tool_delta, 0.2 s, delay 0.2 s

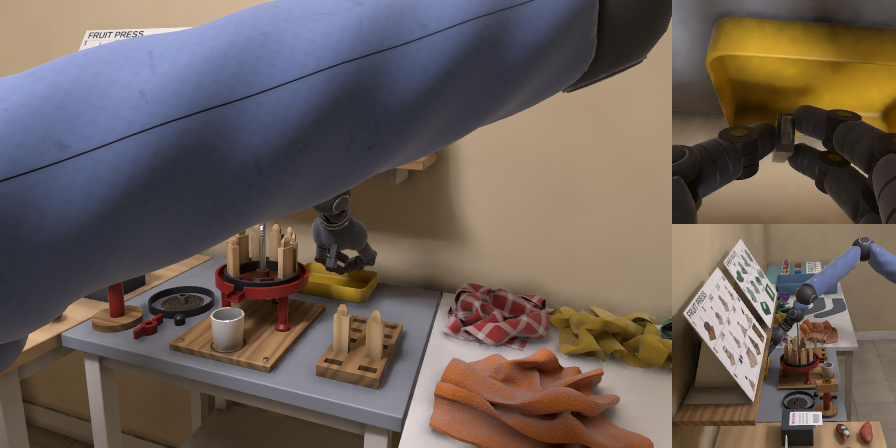R 38 322 938, 18 72 67, -96 -3 29, 7, tips 0 -15 176, 15 15 178, -15 14 178. Base. Camera 395, 1 24 97, 100 -3 0

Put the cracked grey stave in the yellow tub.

R507499514500500500493t500513494i500490496m500488495 B500500500
